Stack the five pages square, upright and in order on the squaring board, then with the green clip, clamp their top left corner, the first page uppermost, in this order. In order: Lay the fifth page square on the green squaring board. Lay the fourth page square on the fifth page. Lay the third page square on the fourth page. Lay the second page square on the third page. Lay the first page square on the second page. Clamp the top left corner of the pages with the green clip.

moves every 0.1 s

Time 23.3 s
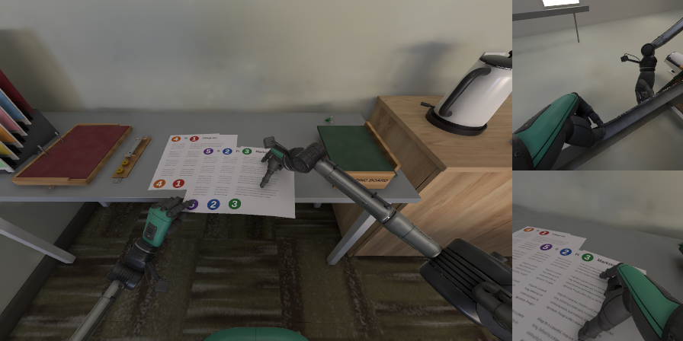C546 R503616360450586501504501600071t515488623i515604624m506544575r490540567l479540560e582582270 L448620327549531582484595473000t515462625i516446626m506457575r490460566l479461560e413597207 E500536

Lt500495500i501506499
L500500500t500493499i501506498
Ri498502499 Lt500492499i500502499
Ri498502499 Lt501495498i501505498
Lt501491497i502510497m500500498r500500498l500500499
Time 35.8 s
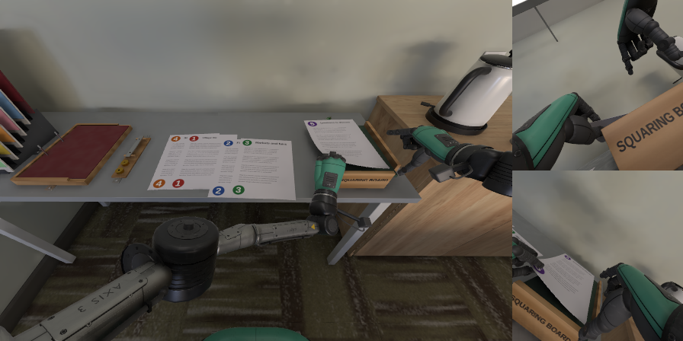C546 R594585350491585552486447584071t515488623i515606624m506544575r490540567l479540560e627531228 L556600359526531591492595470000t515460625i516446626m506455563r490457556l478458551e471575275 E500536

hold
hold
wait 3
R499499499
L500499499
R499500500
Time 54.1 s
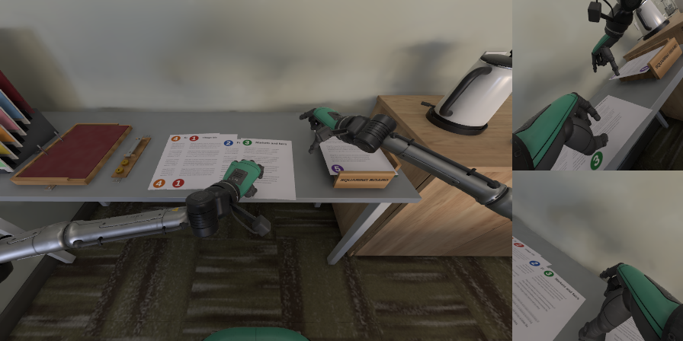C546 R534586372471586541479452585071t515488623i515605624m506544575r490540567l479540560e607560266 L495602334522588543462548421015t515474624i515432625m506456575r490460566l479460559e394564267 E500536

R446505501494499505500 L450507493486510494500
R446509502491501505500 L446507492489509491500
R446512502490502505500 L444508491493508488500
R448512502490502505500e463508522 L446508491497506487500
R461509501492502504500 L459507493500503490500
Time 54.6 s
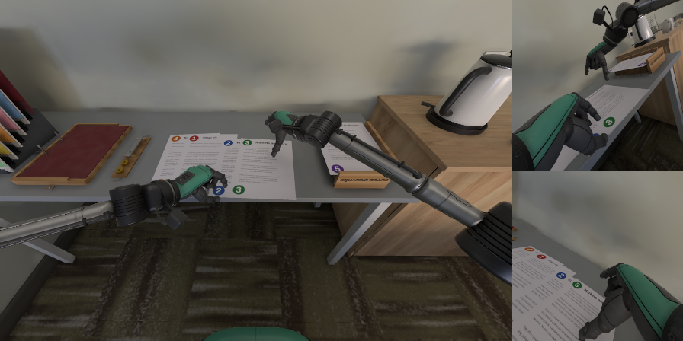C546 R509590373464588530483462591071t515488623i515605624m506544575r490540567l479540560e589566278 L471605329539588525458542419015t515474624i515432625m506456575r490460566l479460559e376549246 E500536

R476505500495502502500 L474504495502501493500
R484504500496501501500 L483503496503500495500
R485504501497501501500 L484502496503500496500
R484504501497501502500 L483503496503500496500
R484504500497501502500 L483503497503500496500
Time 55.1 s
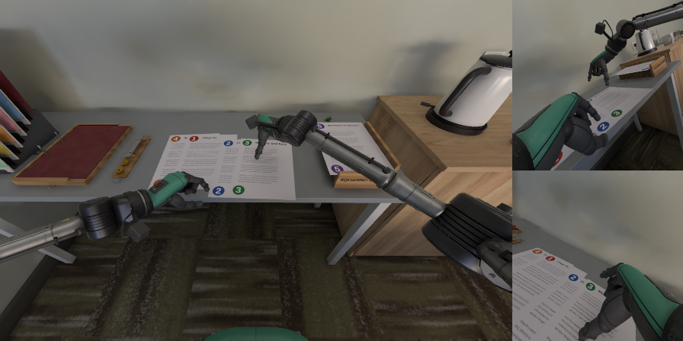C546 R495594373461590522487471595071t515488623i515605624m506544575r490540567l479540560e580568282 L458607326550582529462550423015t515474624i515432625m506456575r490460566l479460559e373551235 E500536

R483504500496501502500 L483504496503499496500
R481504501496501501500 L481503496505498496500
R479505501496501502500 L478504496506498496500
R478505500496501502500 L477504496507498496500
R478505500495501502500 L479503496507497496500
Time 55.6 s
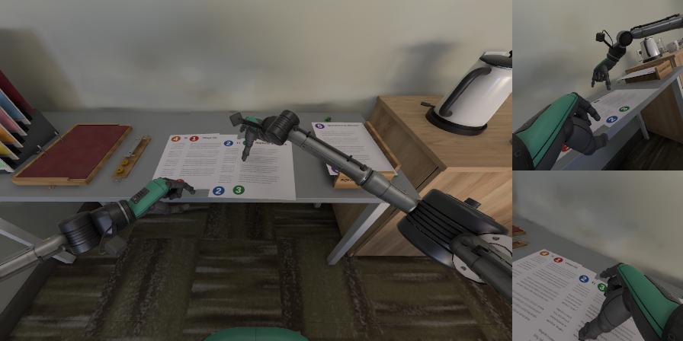C546 R485596373459590516489478597071t515488623i515605624m506544575r490540567l479540560e572569285 L449609324555575536467560427015t515474624i515432625m506456575r490460566l479460559e375558222 E500536

R472507501494501503500 L476504494509496496500
R460510502492502504500e463495510 L468506492512495496500
R450513502490503504500 L461508491515494496500
R446513502489503504500 L461508490517493496500
R451516501489503505500e448487504 L465507491518492497500
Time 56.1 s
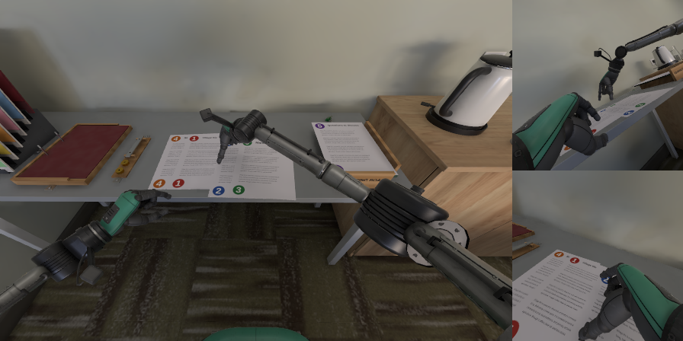C546 R464602373453588503493493600071t515488623i515605624m506544575r490540567l479540560e551566289 L432611321555561557477577440015t515474624i515432625m506456575r490460566l479460559e384571204 E500536

R461519500492502504500e456483503 L468507491518491498500
R476523501495502502500e469485501 L471506492517491499500
R489527501498501501500e481491500 L472506492517491500500
R498526501e491497499 L474508493516492501500
R501518501e495499499 L477510495514492501500
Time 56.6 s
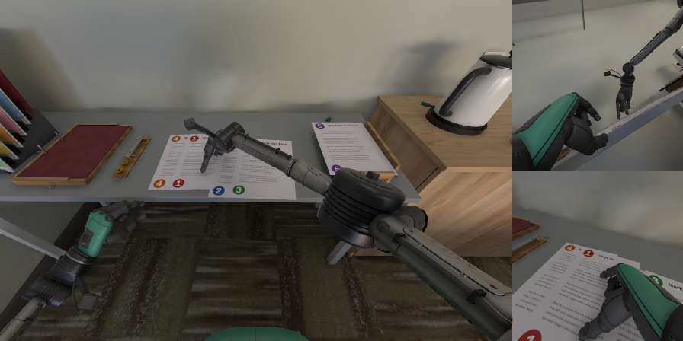C546 R452614373450587496496502600071t515488623i515605624m506544575r490540567l479540560e536560289 L417614317545539580485592463015t515474624i515432625m506456575r490460566l479460559e398584196 E500536

R501510501e497499499 L484513496511494500500
R501505500e499498500 L492516498506497500500
L498515499
hold
hold
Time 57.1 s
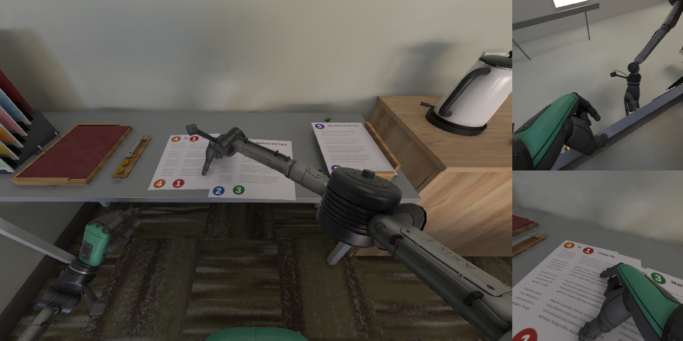C546 R452617373450586497496501600071t515488623i515606624m506544575r490540567l479540560e535560289 L412620316541531586487595472015t515474624i515432625m506456575r490460566l479460559e404589199 E500536

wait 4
Rt501499500
hold
hold
R500502499 L499500501500499500500
R501502496t500501500e506499502
R501502488e517499505
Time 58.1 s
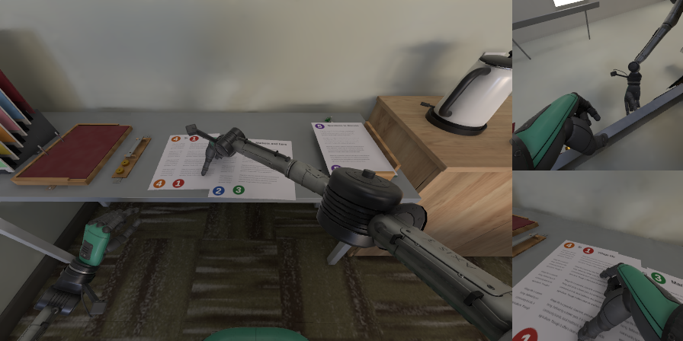C546 R452617373450586497496500600072t516488623i515607623m506544575r490540567l479540560e536560290 L412620316540531586487595472015t515474624i515432625m506456575r490460566l479460559e404589199 E500536

R502502479t499500500
R502502473
R503502471i499497501
R503502471
R503502473
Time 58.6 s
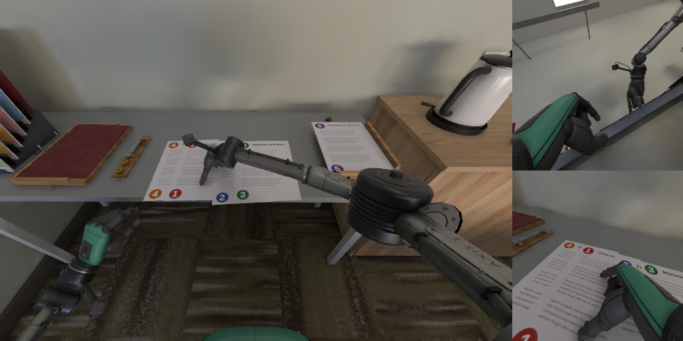C546 R453617362450586497496501600072t516488623i515607623m506544575r490540567l479540560e549562291 L412619316540531586487595472015t515474624i515432625m506456575r490460566l479460559e404589199 E500536

R502501478t498500500i499497501
R502499484
R505493492
R511488500
R525489507t501500500
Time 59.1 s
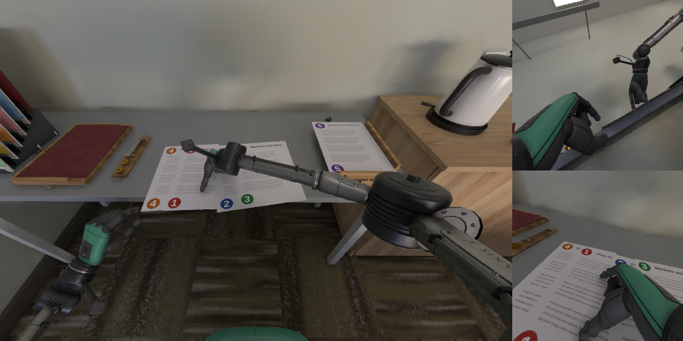C546 R456614354450587497496501600071t514488623i515604624m506544575r490540567l479540560e556563290 L412619316540531586487595472015t515474624i515432625m506456575r490460566l479460559e404589199 E500536

R536496510i501501500
R537503510
R529507508
R515509504i500501500
R505509502
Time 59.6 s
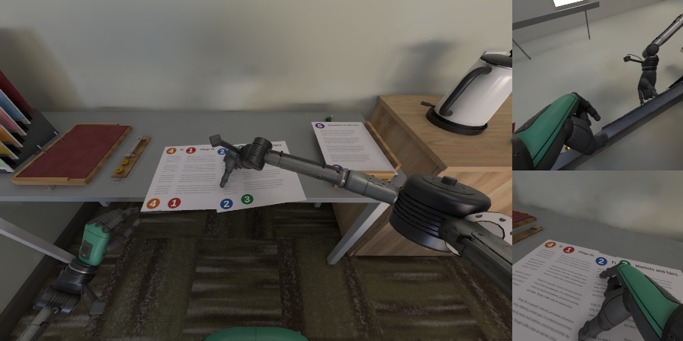C546 R470615359450586497496501600071t515488623i515605624m506544575r490540567l479540560e567563289 L412619316540531586487595472015t515474624i515432625m506456575r490460566l479460559e403589199 E500536

R500506500
hold
hold
Ri499500500
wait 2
L506500508500499500500t500496500i500502500
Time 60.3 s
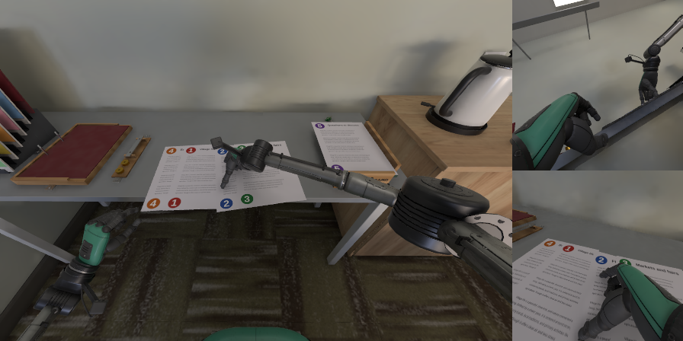C546 R471616359450586497496501600072t515488623i516606624m506544575r490540567l479540560e567564289 L412619316540531586487595472015t515474624i515432625m506456575r490460566l479460559e404589199 E500536

R500503500 L512501516t500494500i500504500
Ri499500500 L515501521500499500500i500504500
Ri498500500 L513501521t500495500i500505500
L509501517t500496500i501505500
L506500512t500496500i501505500
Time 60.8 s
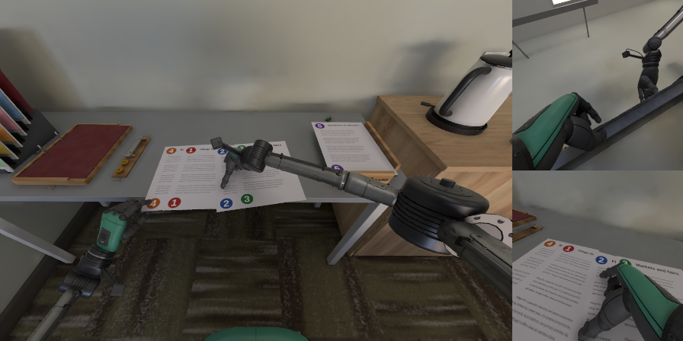C546 R470616359450586497495500600072t515488623i516605624m506544575r490540567l479540560e567564289 L417620325539531587487595472005t515467624i515438625m507456575r490460566l479460559e406593205 E500536

L503500506t500496500i501505500
Lt500495500i500505500
Lt500495500i500505500
Ri499501500 Lt500495500i501505500
R501503500499501500500 Lt500495500i501505500
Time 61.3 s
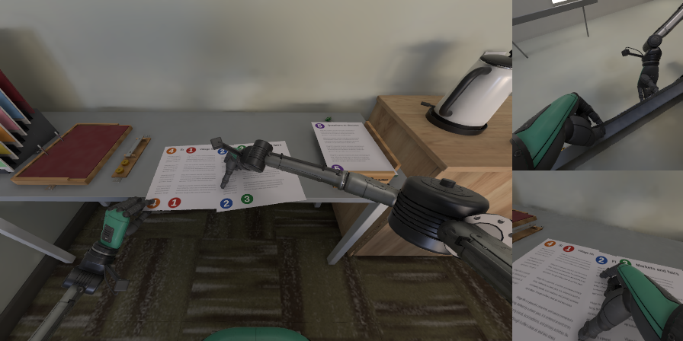C546 R470616359450586497495500600072t515488623i515605624m506544575r490540567l479540560e567564289 L418620327539531587487595472000t515461625i516445626m506456575r490460566l479460559e406593206 E500536

Lt500494500i501506499
Ri498501499 Lt500493499i501507498
Li501505499
Ri498502499 Lt500492497i501510497m500500499r500500499
Lt501488495i502515495m500500497r500500497l500500498
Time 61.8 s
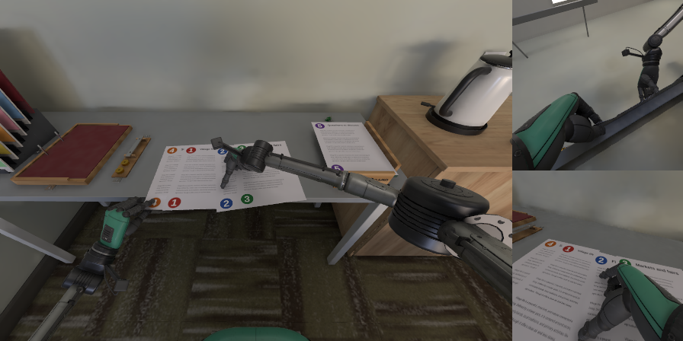C546 R471616359449586498496500600072t515487623i516605624m506544575r490540567l479540560e567564289 L418620327539531587487595472000t515460626i516445626m506456574r490460565l479460559e406593206 E500536

Lt501485494i502517494
Rt500501500 Lm500500497r500500497l501500497
Lm500500497r500500497
Lm500500497r500500497l501499498
Ri498502499 Lm500500497r500500497l500500498
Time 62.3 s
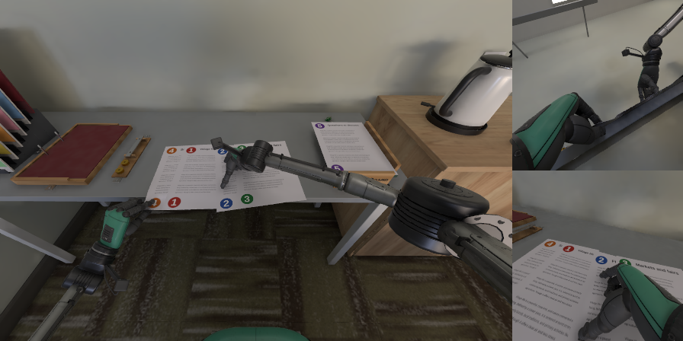C546 R471616359449586498496500600071t515488623i516606624m506544575r490540567l479540560e567564289 L418620327539531587487595472000t515461625i516446626m506456569r490460561l479460555e406593206 E500536

Rt500501499i497502499 Lm500500497r500500497l500500498
Lm500500497l500500498
Rt500502500 Lm500500497r500499498l500499498
Rt500500501 Lm500500497l500499498
Rt500499501i499499500
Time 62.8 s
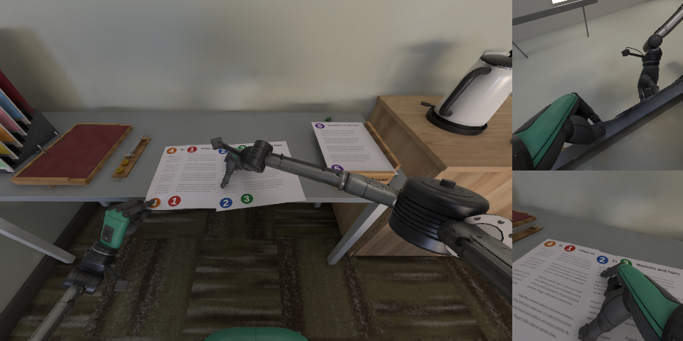C546 R471617359449586498496500600071t516489623i514608623m506544575r490540567l479540560e567564289 L418620327539531587487595472000t515461625i516446626m507456564r491459557l479459552e406593206 E500536

Lm500499498r499499499l500499499
Ri499498501
Lr500499499
Rt499498499 Lr500498499
Ri499498501
Li503515495
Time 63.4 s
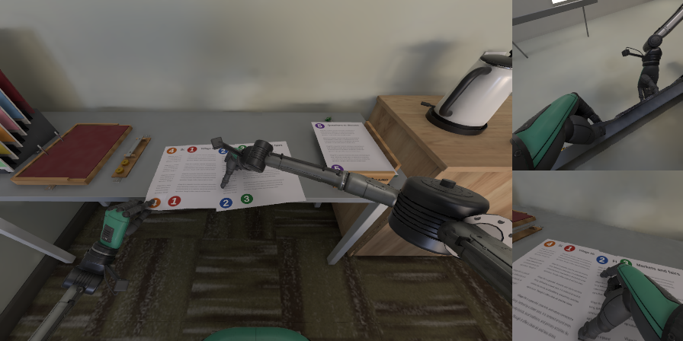C546 R471616359449586498496500600072t516488623i515607623m506544575r490540567l479540560e567564289 L418620327539531587487595472000t515461625i516446626m507455563r490457556l478458551e406593206 E500536

R502503501i499497501 L498496500t501485495i503514495
R505503503t499500500 L494491501499500500500t501486495
R510503506e504495501 L488481503496499501500i501512496
R515503508 L483470505492499503500
R518503510 L479461508489499505500t500484496i501512496
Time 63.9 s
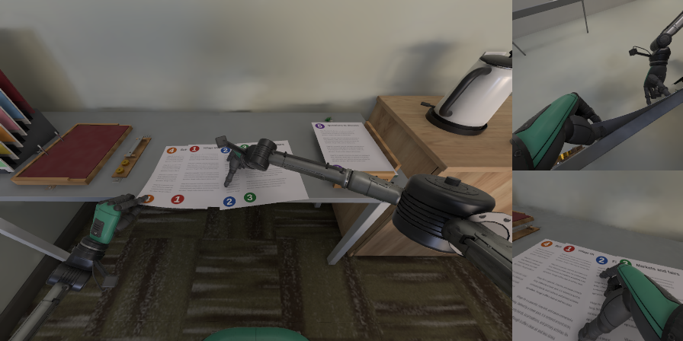C546 R473617361449586498496500600072t515487622i516605624m506544575r490540567l479540560e569563289 L415615328538535586487594468000t516462626i517448626m507455563r490457556l478458551e401589204 E500536

R518503511t500501501 L478456510487498506500
R519503512 L483455514487497506500
R519503512 L491456518488497505500
R519503511 L503458525490495503500
R518503511t500501500i498500500 L514459532493494502500
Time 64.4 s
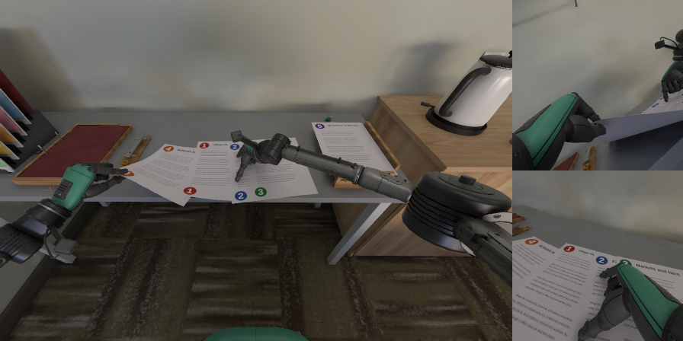C546 R482617366449586498496500600072t515487623i516605624m506544575r490540567l479540560e572562289 L407594334531556577480583448000t516460626i517446626m507455563r490457556l478458551e383570205 E500536

R516503510 L521460536494493502500
R512503507 L524462538495493502500
R507501503 L523464536495493501500
R503499501 L522465534496493501500
R502493500 L521466532496493501500e497487542
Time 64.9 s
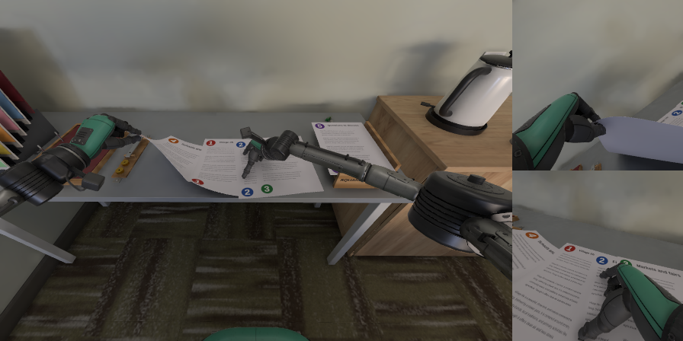C546 R487616370450586498496501600071t515488623i515605624m506544575r490540567l479540560e574561288 L417573354519565573485576436000t516460626i517446626m507455563r490457556l478458551e376560224 E500536

R503484499t500499500 L520467532496493501500e504497543
R506476497501500499500i500501499 L520467531496494501500e512509544
R516473492503500499500i501502499 L523462528496495502500e518515546
R528472486504501498500e536487490 L526457524496496502500i501514495
R539473481506501497500i501503499e544486483 L528451516497497501500
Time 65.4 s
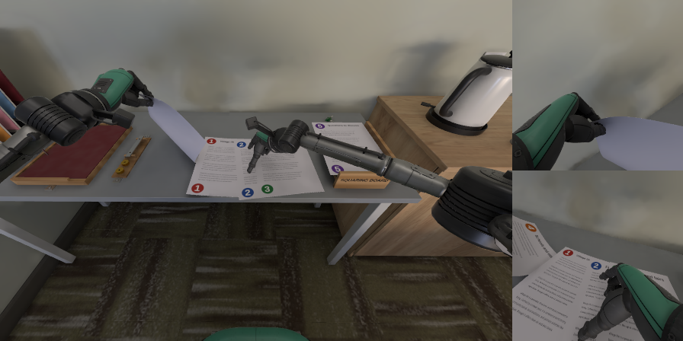C546 R494605367451587501497497600070t515487623i515602625m506544575r490540567l479540560e583556287 L427555369509571570491570429000t515460626i516446626m507455563r490457556l478458551e381562246 E500536

R544473478507501497500e547487477 L527448510498498500500
R547475476507500497500e546488472 L525446506498498500500i502513496
R548477476507500496500e544487468 L525448505498498501500
R548479476507500495500e541485465 L526447504498498501500
R549480476507501495500e538484463 L527450505498499500500
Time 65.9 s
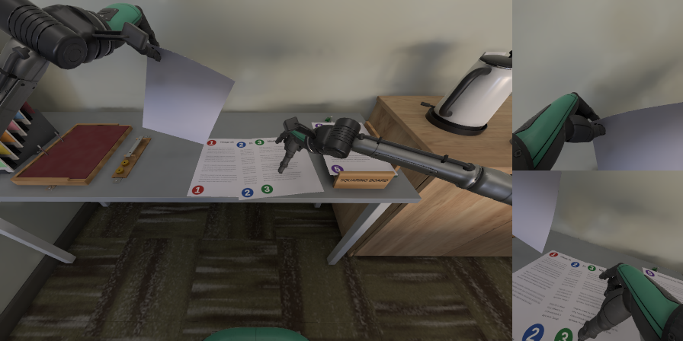C546 R518593356457589513498484599070t515487623i515602625m506544575r490540567l479540560e606550272 L440529373506574567494567426000t515460626i516446626m507455563r490457556l478458551e391557267 E500536

R549481476507500495500 L532458504498500500500
R550483476506500494500 L538469503499502500500
R550484475506500494500 L546481502500505500500
R550486475506500494500 L552492502501507500500
R550487475506500493500 L556498502501507500500
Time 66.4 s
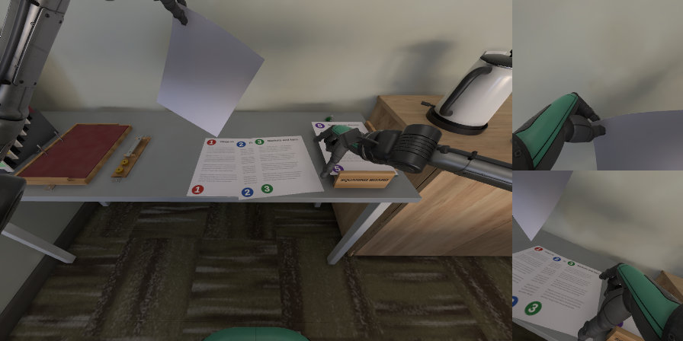C546 R543584344466591525497472596070t515487623i515602625m506544575r490540567l479540560e622541250 L461515375510576565489566425000t515460626i516446626m507455563r490457556l478458551e405550283 E500536

R551489476506500493500 L557498502501507499500
R551491476506499493500 L557499502501508499500
R552494478506499493500 L557499502502508499500e529494513
R553497482506500493500 L556499502502508500500
R555501486506500493500 L556498502501508500500
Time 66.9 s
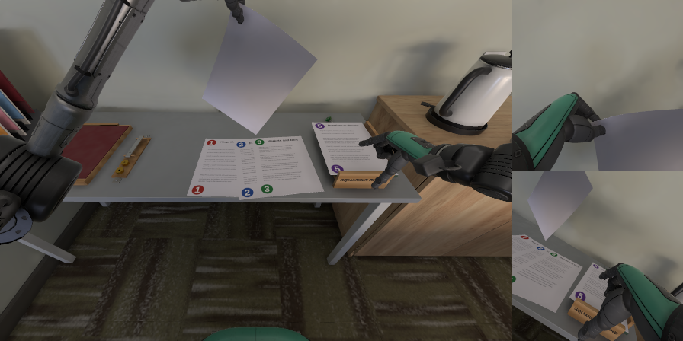C546 R570580334478591535492462592070t515487623i515602625m506544575r490540567l479540560e627530223 L491514377519574564480567429000t515460626i516446626m507455563r490457556l478458551e421547291 E500536

R556504489507500494500 L556499502501508499500
R556505491508500494500 L557498502501507499500e532489508
R556505491508500494500 L557499502501507499500e531486507
R554504492508501494500 L556498501501508500500
R546504493506501495500 L556499501501508500500
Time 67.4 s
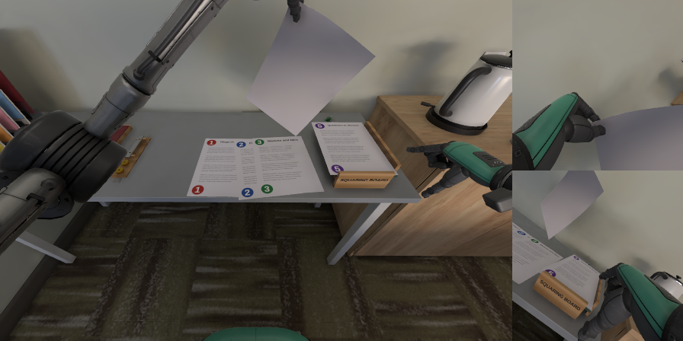C546 R600582329488587548488451586070t515487623i515602625m506544575r490540567l479540560e625524208 L520514378527574562471568432000t515460626i516446626m507455563r490457556l478458551e439541295 E500536

R535502495505500496500 L557498502501508499500
R521502496503500497500 L557499502501508499500e534477499
R509500499 L556500502501508499500e529467498
L552500502502507499500e529464496
R500500500 L548504502501506499500e531469492
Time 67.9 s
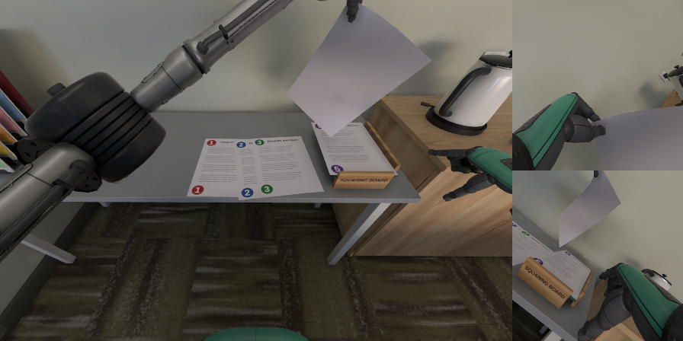C546 R610583328491585552486447584070t515487623i515602625m506544575r490540567l479540560e624525206 L547514379535573559463569437000t515460626i516446626m507455563r490457556l478458551e456529295 E500536

L543506503501504499500e534474489
L538508504501503499500e536480486
L529506503e533487486
L519503503501501499500e525491488
L509502502e514495493
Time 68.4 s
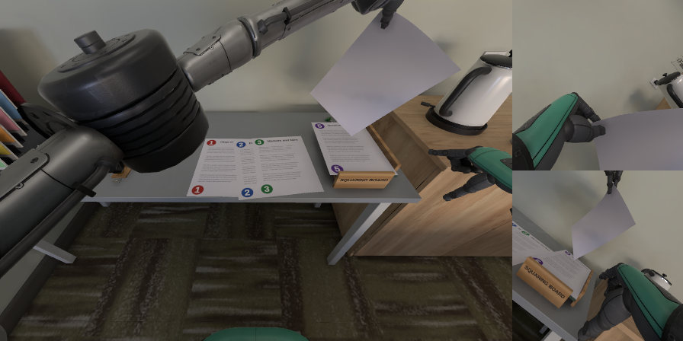C546 R610583328491585552486447584070t515487623i515602625m506544575r490540567l479540560e624524206 L567516381540571558460570441000t515460626i516446626m507455563r490457556l478458551e473519288 E500536

hold
L499499500
hold
hold
hold
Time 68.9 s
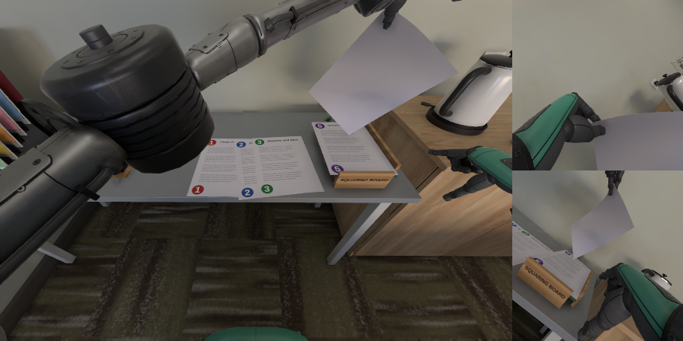C546 R610583328491585552486447584070t515487623i515602625m506544575r490540567l479540560e625524206 L568517382540571558460571441000t515460626i516446626m507455563r490457556l478458551e474519288 E500536

hold
hold
hold
hold
hold
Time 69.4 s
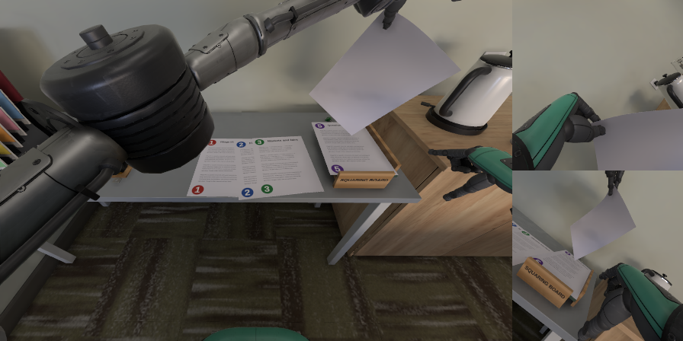C546 R610583328491585552486447584070t515487623i515602625m506544575r490540567l479540560e625524206 L568517382540571558460571441000t515460626i516446626m507455563r490457556l478458551e474519288 E500536

hold
hold
hold
hold
hold
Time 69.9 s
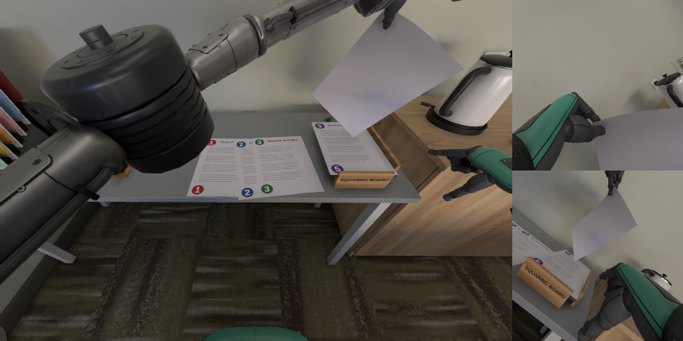C546 R610583328491585552486447584070t515487623i515602625m506544575r490540567l479540560e625524206 L568517382540571558460571441000t515460626i516446626m507455563r490457556l478458551e474519288 E500536

hold
hold
hold
hold
hold
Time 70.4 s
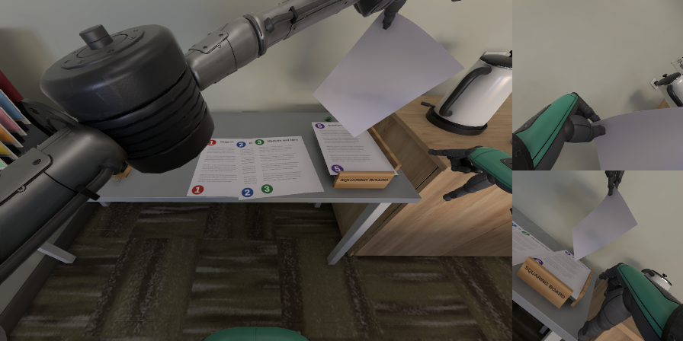C546 R610583328491585552486447584070t515487623i515602625m506544575r490540567l479540560e625524206 L568517382540571558460571441000t515460626i516446626m507455563r490457556l478458551e474519288 E500536

hold
hold
L499505496
L498512490e481501508
L495522482500499500500e470497511
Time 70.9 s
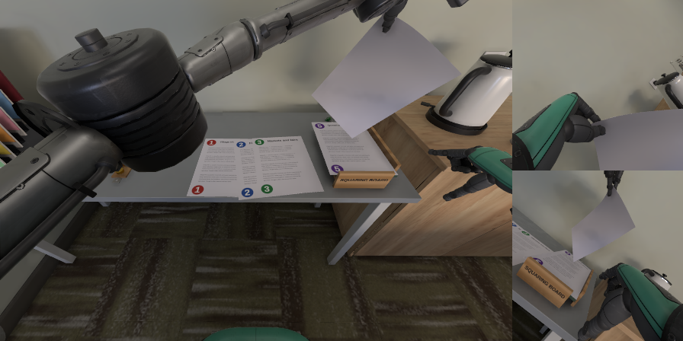C546 R610583328491585552486447584070t515487623i515602625m506544575r490540567l479540560e624524206 L567519380540571558460571441000t515460626i516446626m507455563r490457556l478458551e471519289 E500536

L492528475500497500500e467501512
L488531467500494500500e467508511
L485530461500490500500e472512509
L483527457500487500500e480511506
L482528456500486500500
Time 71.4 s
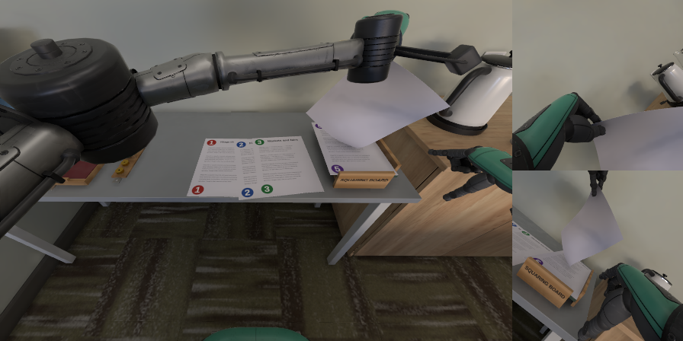C546 R610583328491585552486447584070t515487623i515602625m506544575r490540567l479540560e625524206 L561534363532570564469571437000t515460626i516446626m507455563r490457556l478458551e456523294 E500536

L482527456500486500500
L482528458500486500500
L484529462501487500500
L486532471502489500500e505523500
L492535488504493499500e504536499
